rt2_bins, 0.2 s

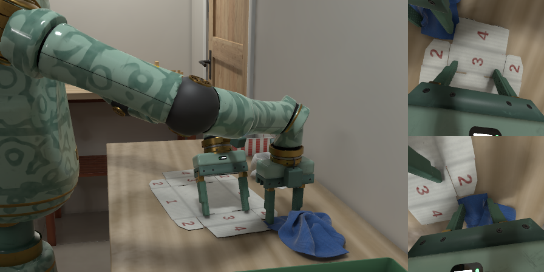R 559 -183 17, 0 0 -100, 100 8 0, 50. L 455 -113 17, 3 -42 -91, -100 -5 0, 80. Base. Camera 144 -1097 443, 25 94 -25, 97 -25 1

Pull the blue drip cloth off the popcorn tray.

0 127 128 124 128 127 128 162 128 128 128 128 128 128 69 128 128 128
